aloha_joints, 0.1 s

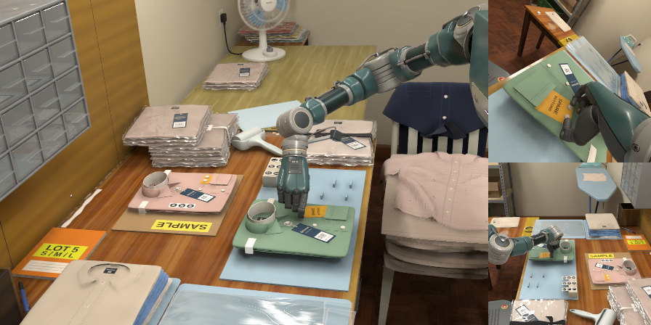R joints 46 50 -66 96 92 -57 -58, 469 -115 42, 2 0 -100, 2 100 0, 16, tips 17 25 107, 17 67 108, 7 44 67, -9 41 61, -21 40 55. Torso joints 732. Base. Camera 464 1166 796, 9 -90 -43, -100 -7 -7
[0.796, 0.876, -1.151, 1.677, 1.609, -1.002, -1.013, 0.17, 0.017, 0.025, 0.107, 0.017, 0.067, 0.108, 0.007, 0.044, 0.067, -0.009, 0.041, 0.061, -0.021, 0.040, 0.055, 0.732, 0.000, 0.000, 0.000]

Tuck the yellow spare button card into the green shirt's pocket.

[0.780, 0.897, -1.145, 1.701, 1.557, -0.941, -0.905, 0.14, 0.016, 0.026, 0.105, 0.017, 0.065, 0.107, 0.007, 0.044, 0.067, -0.010, 0.042, 0.060, -0.021, 0.040, 0.055, 0.732, 0.000, 0.000, 0.000]
